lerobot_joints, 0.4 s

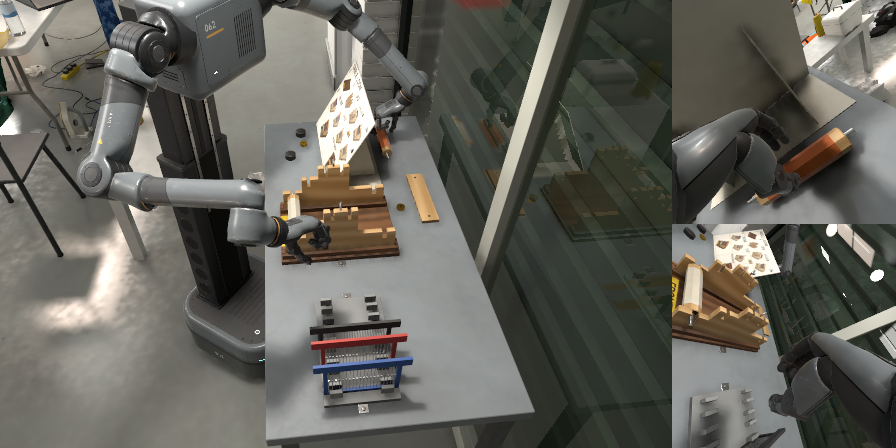R joints 2 46 -8 108 87 -62 -78, 520 -243 248, 37 18 -91, 9 97 22, 35, tips 17 21 123, 26 72 125, 6 72 124, -13 40 66. L joints 22 64 -58 56 105 -83 -160, 306 542 63, 0 -1 -100, 80 61 0, 47, tips 17 -17 123, 27 -81 125, 6 -80 124, -13 -40 66. Torso joints 880. Base. Camera 973 -886 1105, -37 61 -70, 85 52 0
{"right_j1.pos": 1.5, "right_j2.pos": 46.3, "right_j3.pos": -8.2, "right_j4.pos": 107.9, "right_j5.pos": 87.1, "right_j6.pos": -61.7, "right_j7.pos": -78.5, "right_grip.pos": 36, "right_thumb_x.pos": 16.9, "right_thumb_y.pos": 21.1, "right_thumb_z.pos": 123.3, "right_index_x.pos": 25.8, "right_index_y.pos": 72.3, "right_index_z.pos": 124.7, "right_middle_x.pos": 5.6, "right_middle_y.pos": 72.2, "right_middle_z.pos": 124.4, "right_ring_x.pos": -13.1, "right_ring_y.pos": 40.2, "right_ring_z.pos": 66.5, "left_j1.pos": 22.1, "left_j2.pos": 64.2, "left_j3.pos": -58.4, "left_j4.pos": 56.0, "left_j5.pos": 105.1, "left_j6.pos": -82.8, "left_j7.pos": -159.9, "left_grip.pos": 49, "left_thumb_x.pos": 17.3, "left_thumb_y.pos": -17.2, "left_thumb_z.pos": 123.4, "left_index_x.pos": 26.6, "left_index_y.pos": -80.5, "left_index_z.pos": 124.9, "left_middle_x.pos": 5.6, "left_middle_y.pos": -80.3, "left_middle_z.pos": 124.3, "left_ring_x.pos": -13.1, "left_ring_y.pos": -40.2, "left_ring_z.pos": 66.1, "t1.pos": 879.7, "forward.pos": 0.0, "left.pos": 0.0, "turn_left.pos": 0.0}

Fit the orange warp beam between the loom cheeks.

{"right_j1.pos": 1.5, "right_j2.pos": 46.3, "right_j3.pos": -8.2, "right_j4.pos": 107.9, "right_j5.pos": 87.1, "right_j6.pos": -61.7, "right_j7.pos": -78.5, "right_grip.pos": 36, "right_thumb_x.pos": 16.2, "right_thumb_y.pos": 20.7, "right_thumb_z.pos": 123.5, "right_index_x.pos": 25.9, "right_index_y.pos": 72.4, "right_index_z.pos": 124.7, "right_middle_x.pos": 5.6, "right_middle_y.pos": 73.1, "right_middle_z.pos": 123.7, "right_ring_x.pos": -13.3, "right_ring_y.pos": 39.9, "right_ring_z.pos": 66.2, "left_j1.pos": 24.8, "left_j2.pos": 54.3, "left_j3.pos": -58.7, "left_j4.pos": 40.4, "left_j5.pos": 102.2, "left_j6.pos": -82.7, "left_j7.pos": -166.3, "left_grip.pos": 53, "left_thumb_x.pos": 16.4, "left_thumb_y.pos": -13.0, "left_thumb_z.pos": 123.4, "left_index_x.pos": 26.6, "left_index_y.pos": -80.2, "left_index_z.pos": 123.9, "left_middle_x.pos": 5.6, "left_middle_y.pos": -80.1, "left_middle_z.pos": 124.1, "left_ring_x.pos": -13.1, "left_ring_y.pos": -40.2, "left_ring_z.pos": 67.2, "t1.pos": 879.8, "forward.pos": 0.0, "left.pos": 0.0, "turn_left.pos": 0.0}
